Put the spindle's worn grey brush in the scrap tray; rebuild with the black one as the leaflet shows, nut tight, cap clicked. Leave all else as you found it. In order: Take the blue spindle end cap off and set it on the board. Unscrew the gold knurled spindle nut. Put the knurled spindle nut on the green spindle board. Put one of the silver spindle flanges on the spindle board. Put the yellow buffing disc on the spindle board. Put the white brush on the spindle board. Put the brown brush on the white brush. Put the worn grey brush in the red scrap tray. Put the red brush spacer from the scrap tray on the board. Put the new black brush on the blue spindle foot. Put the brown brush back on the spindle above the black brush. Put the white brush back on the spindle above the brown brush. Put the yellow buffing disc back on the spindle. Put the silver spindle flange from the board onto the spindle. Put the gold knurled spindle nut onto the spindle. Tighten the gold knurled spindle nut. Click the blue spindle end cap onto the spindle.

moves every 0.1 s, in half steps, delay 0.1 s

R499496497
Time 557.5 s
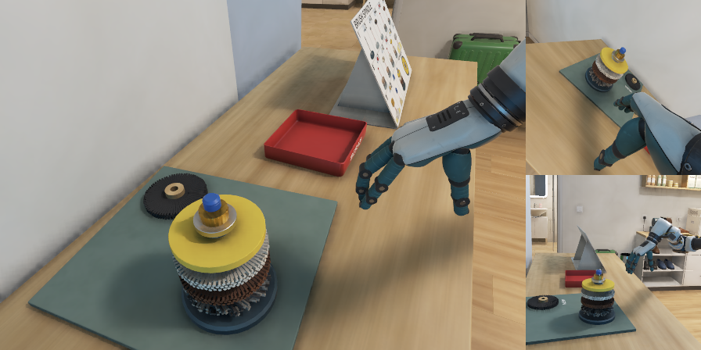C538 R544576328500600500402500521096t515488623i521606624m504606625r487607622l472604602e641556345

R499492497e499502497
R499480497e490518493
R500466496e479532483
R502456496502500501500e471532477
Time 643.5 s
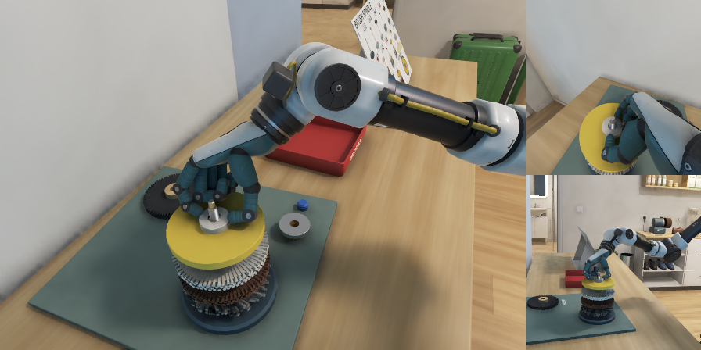C538 R479575323483583446404500529021t517521607i517570608m506544567r490540560l479540554e588555324

R501426498
R501430503m500500497l500501498
R504446520500504500500
R506460538500506500500m500501498r500501499
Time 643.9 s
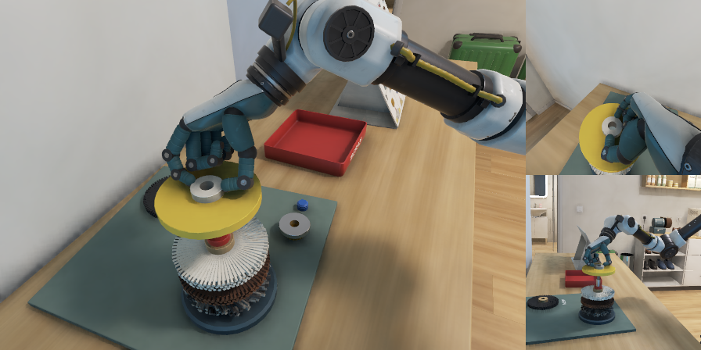C538 R479562323483583446404499529021t517521607i517570608m506544564r490541557l478541552e586552328

R508478563500510500500
R510496582500514500500
R511522589500516500500r500502499
R510542587500516500500
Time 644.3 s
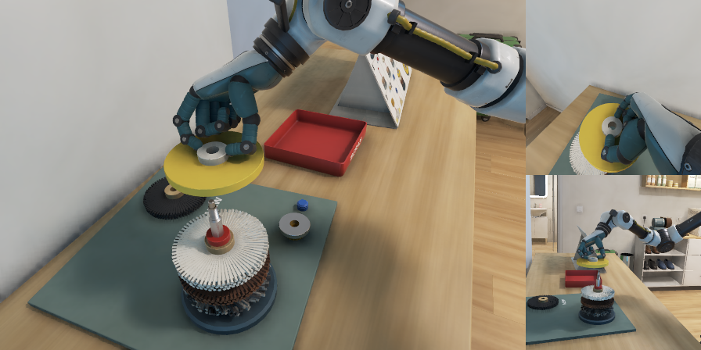C538 R480559338479583448407500537021t517521607i517570608m506545563r490542556l478541551e588546335

R509560575500518500500
R509574566500522500500
R508584557502522501500
R507588550502520501500
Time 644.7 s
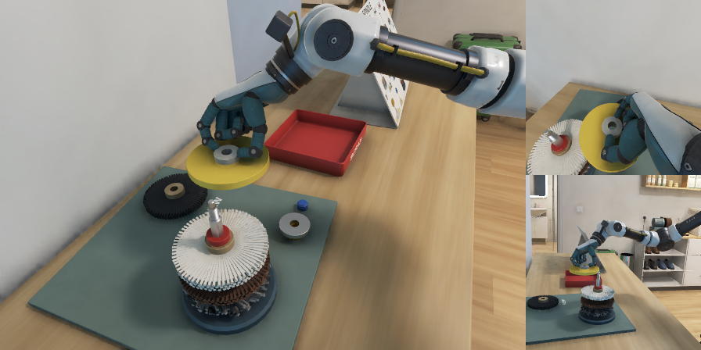C538 R482573354472582450413500549021t517521607i517570608m506545563r490543556l478541551e592545338

R508592548500520500500
R506594547500520500500
R507592545502518501500
R506586538502516501500
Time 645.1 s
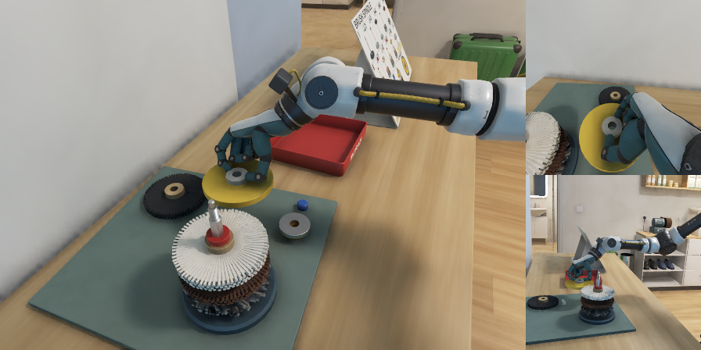C538 R482593365466582455420500561021t517521607i517570608m506545563r490543556l478541551e591549334

R504576524503512499500
R501562512
R502542501
R502522496
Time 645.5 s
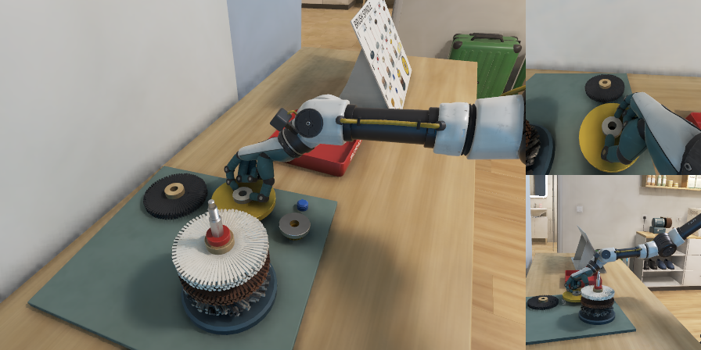C538 R483609370463583458424500566021t517521607i517570608m506545563r490543556l478541551e584549329

R502508496
hold
R504498497
hold
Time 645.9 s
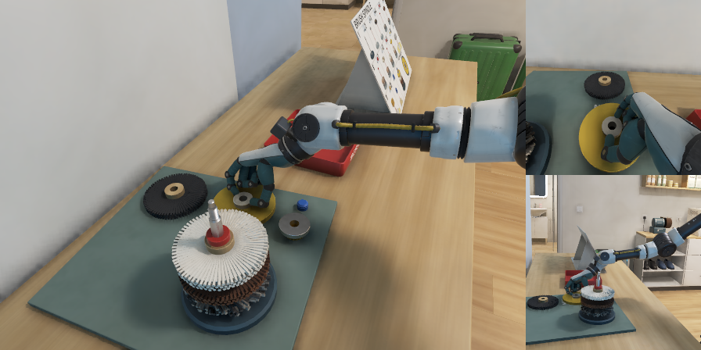C538 R483611370463583458425500566021t517521607i517570608m506545563r490543556l478541551e581549328

hold
Rt500509497i502491497
Rt499500500i500499500
Rt500498500i500502500
R502498496t498496500i499504500
Rt498490504i498512503m500499503r500499502l500500501
R502492496t498485511i498514509m500499506r500497503l500499504
R506478501t497491509i499509508m500500507r500499505l500499503
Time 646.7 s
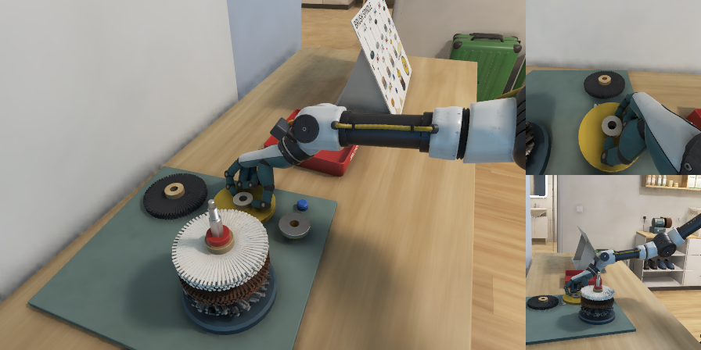C538 R483611370463583458425500566031t516515609i516578610m506544564r490542557l478541552e581549328

R511466501t498495506i500507507m500500506r500499503l501498505
R512450497t499497502i500502503m500500506r499501505l501500503
R510438483t500500501i500501501r500499505l500500503
R512438457t500501499i500499499l500500502
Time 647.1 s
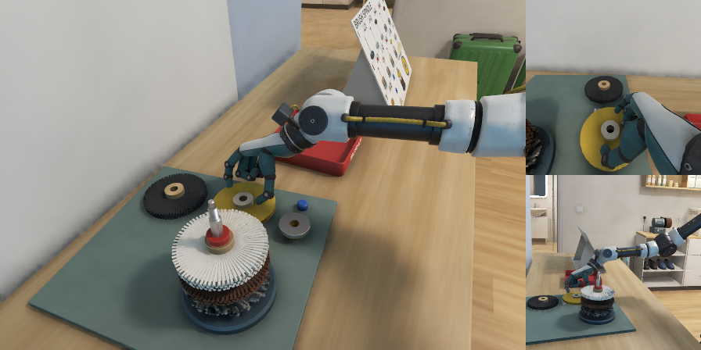C538 R484604370463583458425500566043t515507618i515587619m506543573r490541562l479540557e586550330

R508440431r500499503
R507442419
R507440415l501500501
R507442415
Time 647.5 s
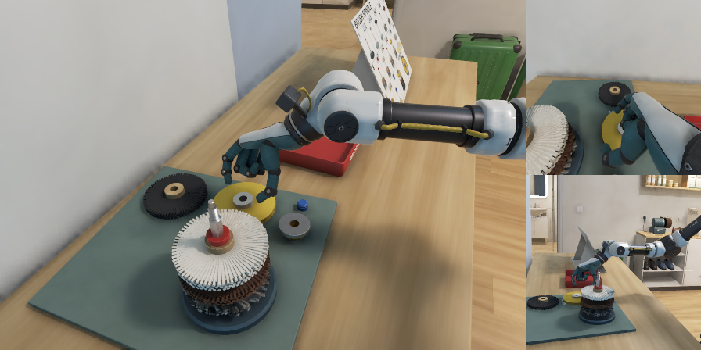C538 R486592357463583459425500566041t515508617i515586618m506544574r490540566l478539559e597553332

R505442414
R506444417
R506450421
R505462438
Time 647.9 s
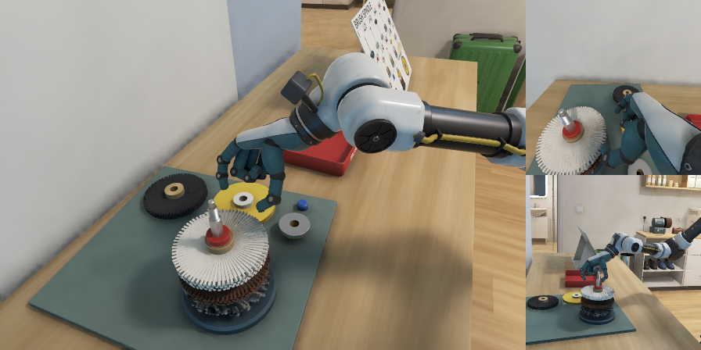C538 R487581340463583458425500566042t515508617i515586618m506544574r490540566l479540559e602557330

R503474457
R501484478
hold
hold
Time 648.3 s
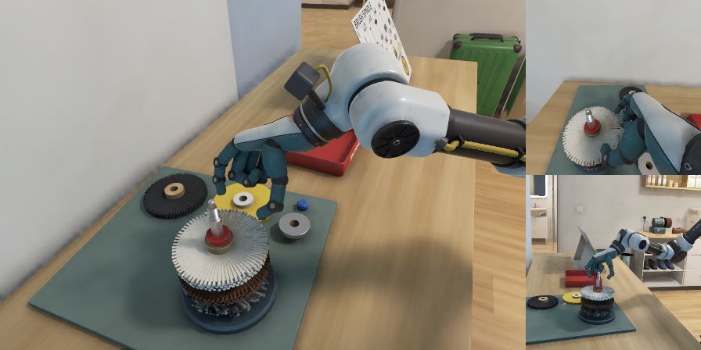C538 R487577332463583458425500566042t515508617i515586618m506544574r490540566l479540559e602559326

hold
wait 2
R500496496
hold
hold
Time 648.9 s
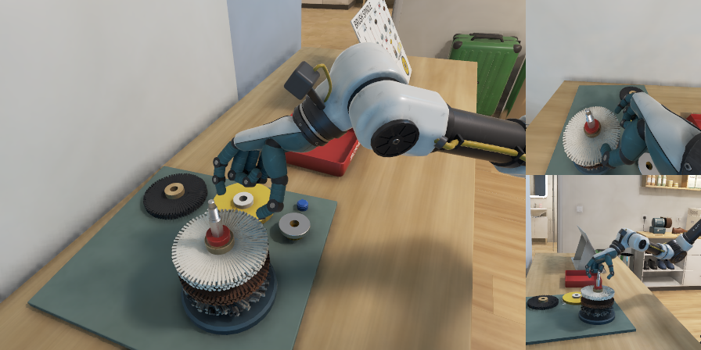C538 R487577332463583458425500566042t515508617i515586618m506544574r490540566l479540559e602559326

hold
R492508489t500505493i500494493
R482520478499500502500t500505492
R476528471t501505493i501495493
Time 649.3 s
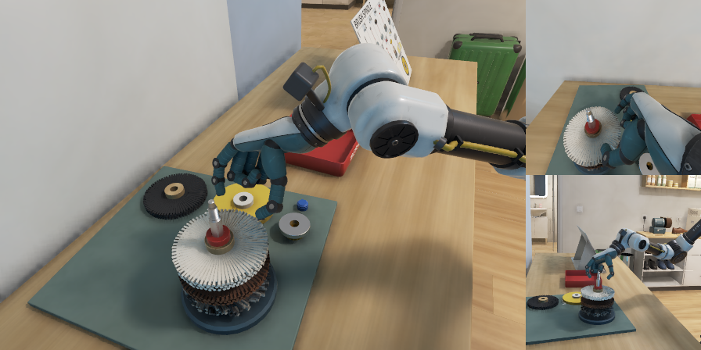C538 R487577332463583458425500566039t515509615i515584616m506544574r490540566l479540559e601560325

R477528469t501504495i501496495
R478526472t501504497i501496497
R481522475t501505498i500496498
R487516481t501505499i501495500
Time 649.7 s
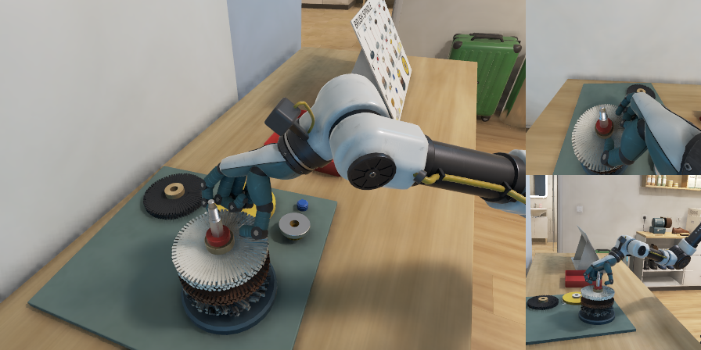C538 R482584326463582457425500566029t516516607i516577608m506544574r490540566l479540559e596564315

R491510487t501505500i501495500
Ri500495500
Rt499498500i500495500
Rt499500500i500498500
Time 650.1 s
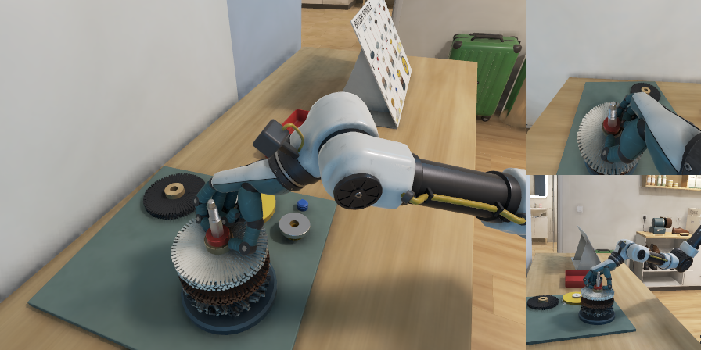C538 R479587324463582458425500566022t517521606i517571608m506544574r490540566l479540559e593566311

Rt500507498i501493497m500500498r500500497l500500498
Rt501514496i502489494m500500497
R502498496t501516496i502487494m500500497r500500497l500500497
Ri503484493m500500497r500500497
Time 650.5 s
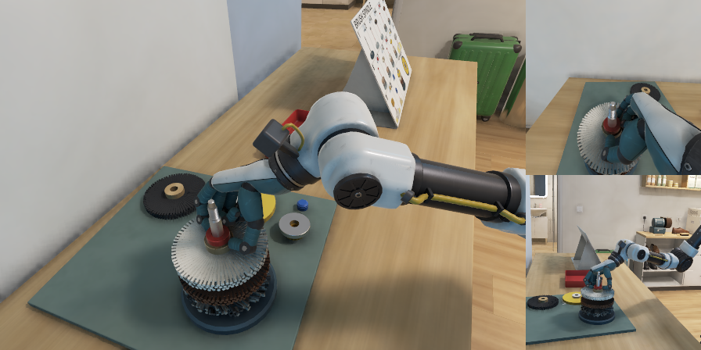C538 R479587324463583458425500566021t516521606i517570607m506544572r490540564l479540558e593566311

R501496498t501512497i502488496m500500497r500500497l501501498
R501484498t501513496i502487495m500500497r500500497l501501498
R499468497t501515495i502486494m500500497r500500497l501501498
R499440497t501511496i502490496m500500497l500500498
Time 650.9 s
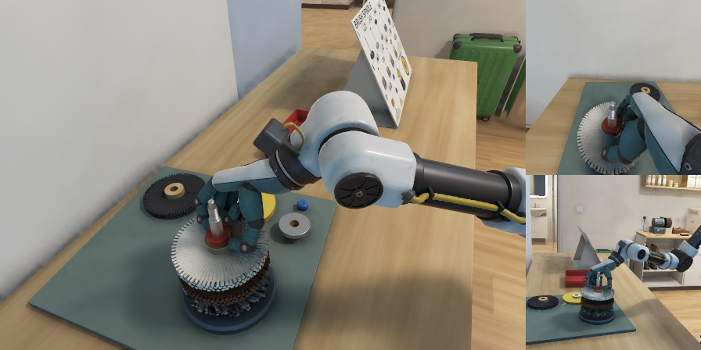C538 R479586324463583457425500566021t516521607i517570608m506544568r490540561l479540555e593565311

R502418496t501508497i502492497m500500497r500501497l500500498
R501408498t501510496i502490496m500500497l500500498
R501414498t501512496i502488496r500501498
R501422503t501513495i502487494m500501498r500501498l500501499
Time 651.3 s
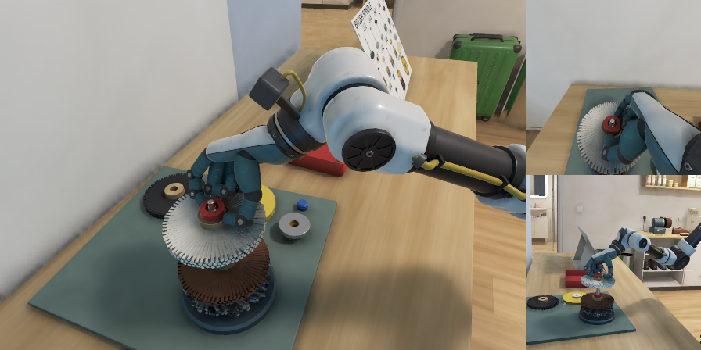C538 R479572324463582458425500566021t517521607i518570608m506544565r490541558l479541552e591563315

R503432508t501511496i501488495l500501499
R503450530t501513495i502487494r499501499
R506470554t501515495i502485494r499502499
R509492579t501516494i503484493
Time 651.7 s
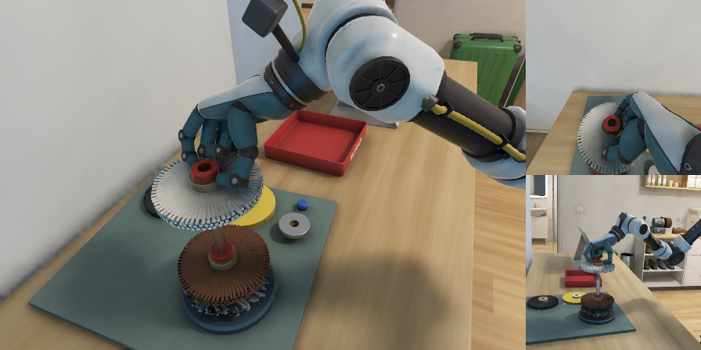C538 R479559326463583458425500566021t517521607i517570608m506545563r490542556l478542551e588558321

R511510594
R511534594
R508556586500500500500
R508574572
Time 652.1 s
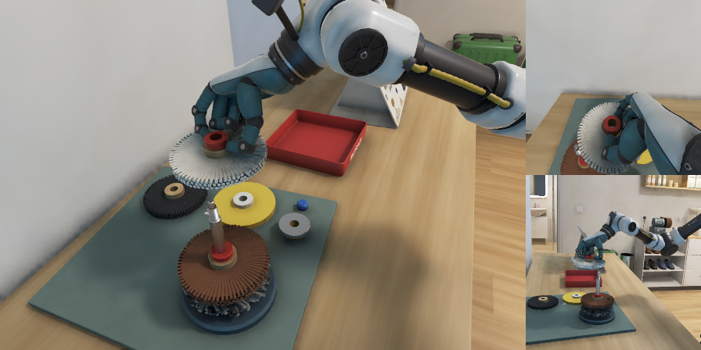C538 R481562345463583457424500565021t516521607i517570608m506545563r490543556l478542551e593549334

R507584565
R508590559
R505592555
R507592552
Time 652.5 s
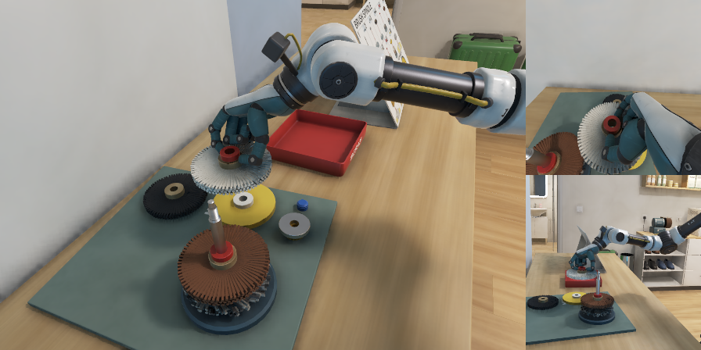C538 R482579359463582457424500565021t516521607i517570608m506545563r490543556l478542551e594549335

R505588546
R505578531
R502564514
R503546504
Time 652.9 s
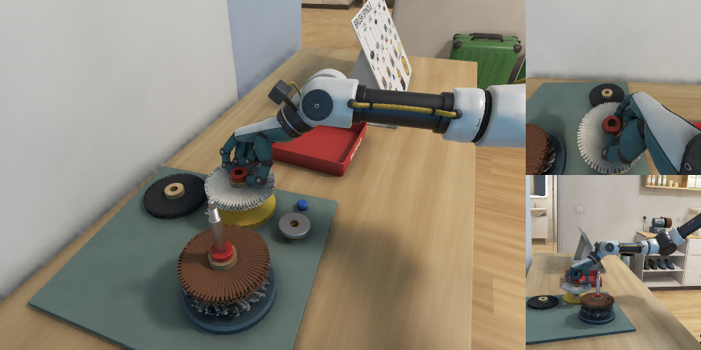C538 R483598369463582457424500565021t516521607i517570608m506545563r490543556l478542551e588549332

R502526496
R502508496
hold
hold
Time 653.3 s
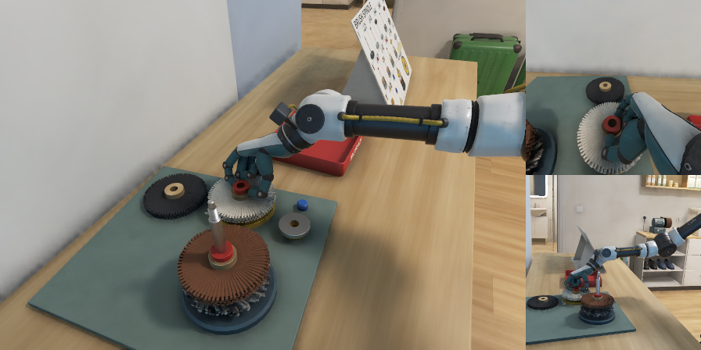C538 R483605370463582457424500565021t517521607i517570608m506545563r490543556l478542551e585549330

R504500497t501512496i502488495
Rt500504499i500495499
Rt500499500i500501500
Rt499496500i499503500
R502498496t498495501i500505500
R502494496t498487509i498517510m500499505r500498504l501498502
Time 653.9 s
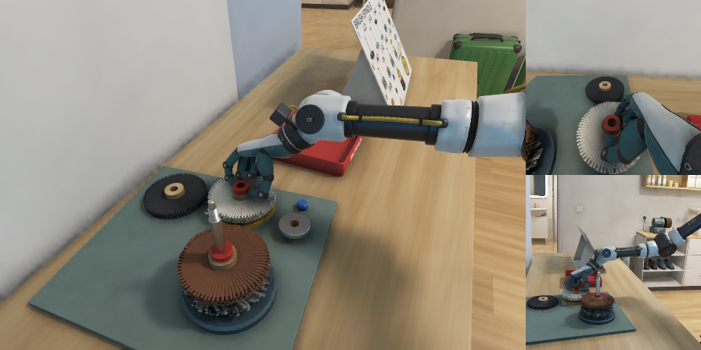C538 R483606370463583457424500566024t517519607i517572608m506545563r490543556l478542551e585549330

R504474500t498490509i498514510m500498507r500499504l501498505
R510460502t498491508m500499509r500498507l500499504
R512452493t497496504i499503503m500500506r500500504l500499503
R512448475t499499501i500499500m500501504r500500503
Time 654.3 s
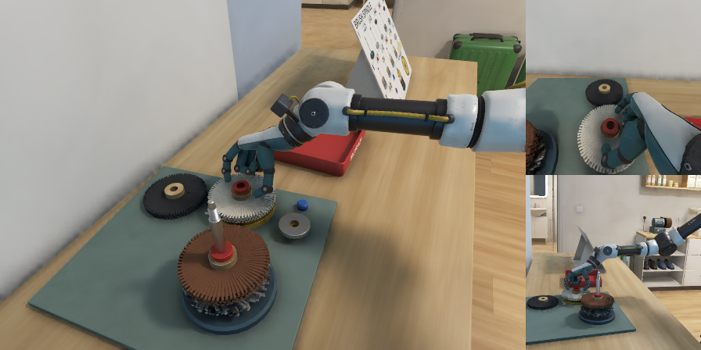C538 R484601371463583458425500566042t514508617i515587618m506543571r490541561l478540555e587549331

R512454442t501501500r500500502l500500502
R509460416i500498499r500500502l500500502
R508466398m500500501r500500502
R507468392l501500502
